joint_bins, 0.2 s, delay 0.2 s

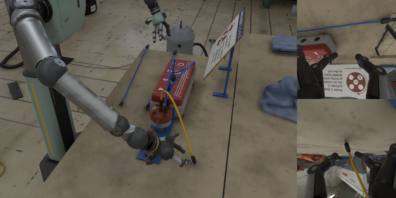R joints 72 45 -116 52 3 21 -3, 770 -372 863, 67 41 -61, -54 84 -3, 41, tips 0 -30 145, 23 102 129, 0 29 146, -23 103 129. L joints 85 91 -92 122 -56 -12 14, 490 420 1004, 47 -10 -88, 22 98 0, 45, tips 0 32 145, 23 -103 129, 0 -31 146, -23 -102 129. Torso joints 798. Base. Camera 865 -1123 1682, -25 77 -59, 95 30 -1

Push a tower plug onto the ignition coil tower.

128 128 128 127 128 128 127 83 128 128 128 128 128 128 128 128 128 128 128 128 128 128 128 128 128 128 128 91 128 128 128 128 128 128 128 128 128 128 128 128 128 128 128 128
